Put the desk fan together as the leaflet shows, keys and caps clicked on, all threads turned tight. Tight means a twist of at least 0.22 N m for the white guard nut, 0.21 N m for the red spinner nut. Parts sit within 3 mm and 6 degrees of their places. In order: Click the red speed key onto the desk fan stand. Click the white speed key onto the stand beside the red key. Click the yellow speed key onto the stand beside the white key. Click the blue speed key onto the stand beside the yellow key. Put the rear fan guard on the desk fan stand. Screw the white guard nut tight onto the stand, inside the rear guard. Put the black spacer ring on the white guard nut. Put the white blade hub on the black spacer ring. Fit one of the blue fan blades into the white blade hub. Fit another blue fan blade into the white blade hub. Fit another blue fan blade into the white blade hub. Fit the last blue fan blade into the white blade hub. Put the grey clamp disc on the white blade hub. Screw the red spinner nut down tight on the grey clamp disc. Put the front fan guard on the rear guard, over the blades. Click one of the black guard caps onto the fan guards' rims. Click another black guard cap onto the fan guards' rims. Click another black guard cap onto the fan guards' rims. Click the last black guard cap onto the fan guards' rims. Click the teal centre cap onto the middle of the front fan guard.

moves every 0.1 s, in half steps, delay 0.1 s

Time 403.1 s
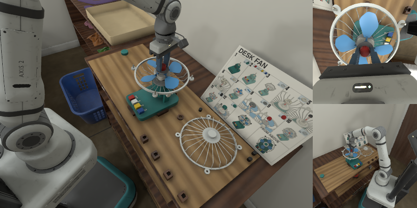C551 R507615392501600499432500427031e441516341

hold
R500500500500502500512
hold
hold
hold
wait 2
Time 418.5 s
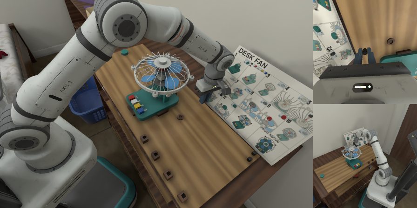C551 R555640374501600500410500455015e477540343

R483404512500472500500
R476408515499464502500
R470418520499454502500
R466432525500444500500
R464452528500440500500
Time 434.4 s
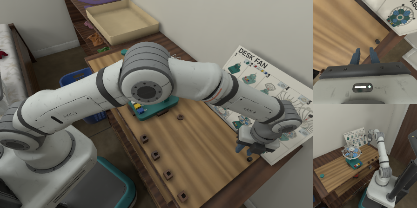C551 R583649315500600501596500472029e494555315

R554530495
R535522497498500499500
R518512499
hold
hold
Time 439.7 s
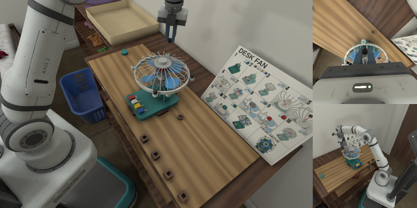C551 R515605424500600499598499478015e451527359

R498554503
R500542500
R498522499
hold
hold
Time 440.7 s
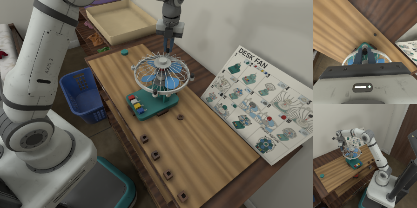C551 R515615424501600500598499479015e452529361

R500514500
R500516500
R500518500
R500518500
hold
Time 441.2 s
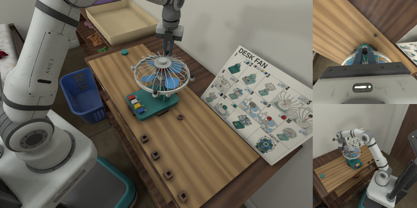C551 R515619424501600500598499479015e453530361

hold
R498506499
R498500499
R498496499
R498494499
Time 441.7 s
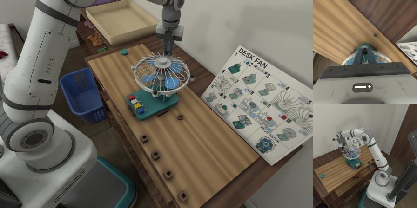C551 R515619424501600500598499479015e453530361

hold
hold
R498496499
R498498499500500500511
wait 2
R500500500
R500498500
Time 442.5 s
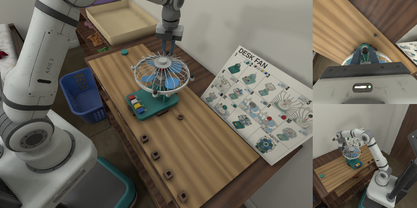C551 R515619424501600500598499479026e453529361

R500484500
R500470500
R500476500
hold
hold
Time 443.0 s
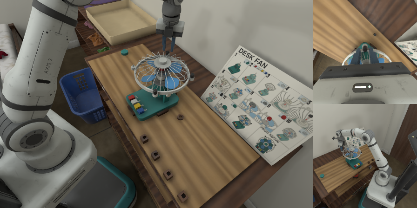C551 R515614424501600500598499479026e452529360

R500500500
R500490500e500490500
R500474500e500474500
R500458500e500462500
R498450499e498458499
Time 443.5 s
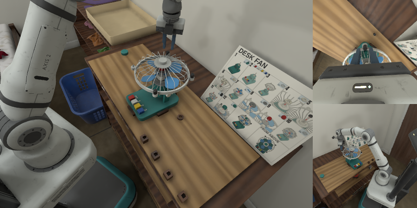C551 R515609424501600500598499479026e452524360

R500452500e498458499
R500458500e500460500
R500468500e502462501
Re503474502
hold
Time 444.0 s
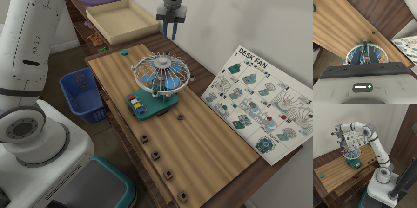C551 R515599424501600500598499479026e452515360

R500500500
hold
hold
R500486500500504500500
R502476501499512502500
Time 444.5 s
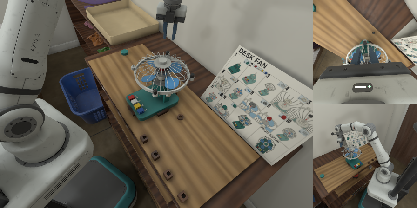C551 R515599424501600500598499478026e452514360

R504482505497528500500
R507496510494544501500
R509502514493558502500
R510504513493566502500
R510506513493568500500
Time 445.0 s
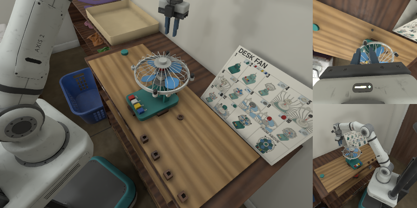C551 R517596427499600495578498438026e455517364

R510508513491570498503
R510508510491570498500
R511510508491570498500
R511512508490570497500
R510514507490568497500
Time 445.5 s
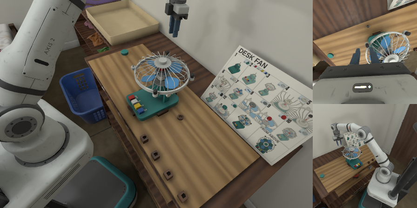C551 R519599429496599490529491405029e458523369

R511516506489568494500
R512516501488570493500
R512516501488568493500
R511520498489568492500
R511522496489568492500
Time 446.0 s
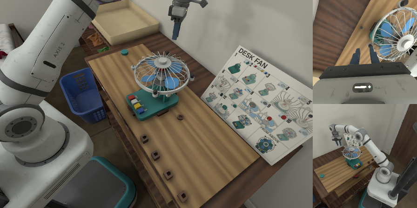C551 R523604431492598482459481411029e464533374

R511522496487568490500
R512526494486568489500
R512530491486568489500
R511534488487568488500
R513536490485566486500
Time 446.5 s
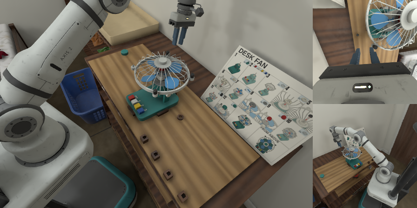C551 R526612428489597476412479457029e468540377

R512542487484566485500
R511550486484566485500
R512560484485566484500
R512572484485564484500
R511588486485558486500
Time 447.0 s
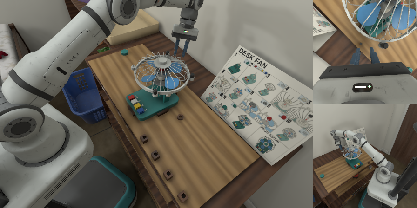C551 R529627425486594470402492520029e473550379

R511598488487548488500
R506596492492530491500
R501586496496514495500
R500566497500506497500
R500546500
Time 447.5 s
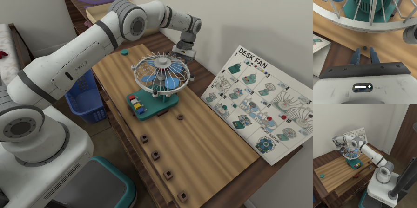C551 R531651423484593468411500545029e477563382

R500522500
R500506500
hold
hold
R500518500
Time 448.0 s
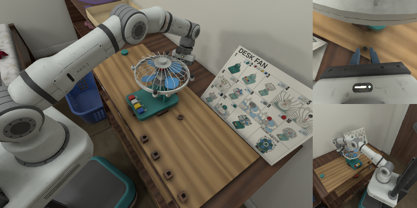C551 R531654423484593468411500545029e478565382

R499534502498500499500
R499536502
R500524500
R498512499
R500502500
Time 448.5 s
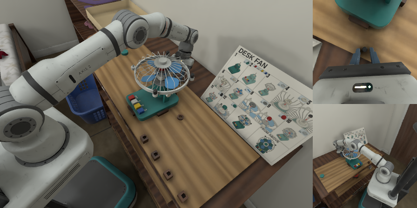C551 R531661423485593467410501545029e478569383

hold
R500498500500500500471
hold
hold
hold
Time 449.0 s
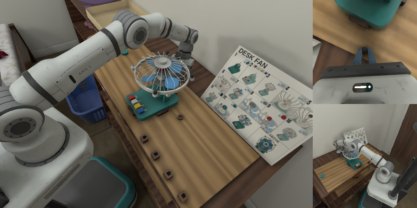C551 R531661423485593467410501545015e478570383

hold
hold
R500472500
R500440500
R498414499
R498402499
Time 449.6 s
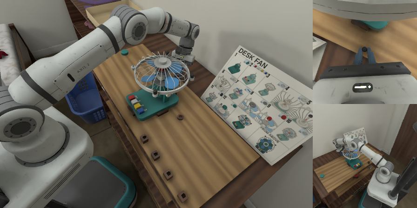C551 R531650423485593467411501545015e477562382

R500398500
R500398500
R500398500
R498398499
R498402499500498500500
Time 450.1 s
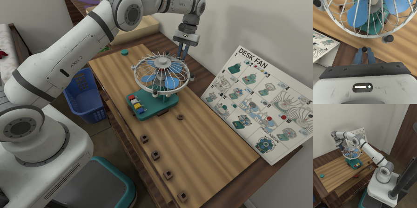C551 R531622423485593467411501545015e474550379

R496406499500496500500
R483420492504486501500
R470432487507472500500
R453446479509458502500
R441460475512448501500
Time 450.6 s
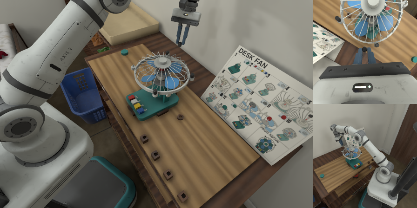C551 R526603421490595469405500530015e468538375

R436472472513440500500
R432480471511438498500
R432488471508438499500
R433494472506436499500
R433498472502436497500
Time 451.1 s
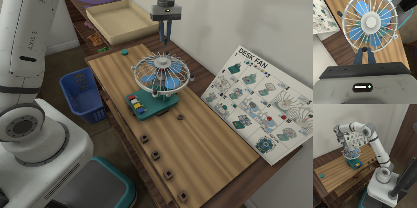C551 R506597413508597478406500467015e445509359

R433500472502438494500
R432504471499438494500
R432506471498438493500
R433508472496438492500
R435510473492440491500
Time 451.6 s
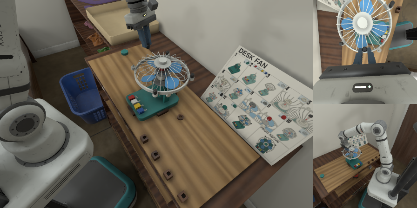C551 R489598406524596486437504423015e431499348

R441510475492446491500
R448512479493454492500
R463514482494466495500
R477520490495478496500
R490538497497490498500
